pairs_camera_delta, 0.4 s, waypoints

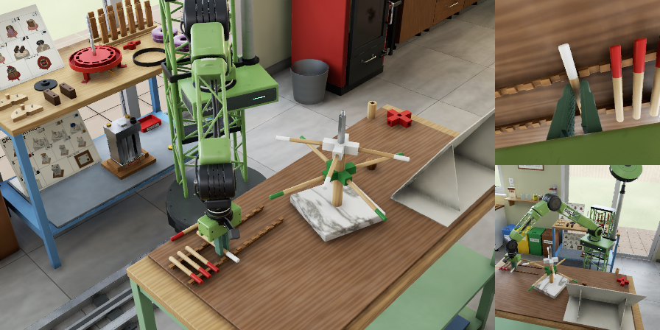R -67 236 1619, 4 81 58, -72 43 -55, 11. Base. Camera 1972, -4 -81 -58

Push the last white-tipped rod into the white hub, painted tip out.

position x=+31 y=-100 z=-47 rotation rx=-0.4 ry=-6.2 rz=-4.5 grip=-11 | base forward=+0 left=+0 turn_left=+0.0
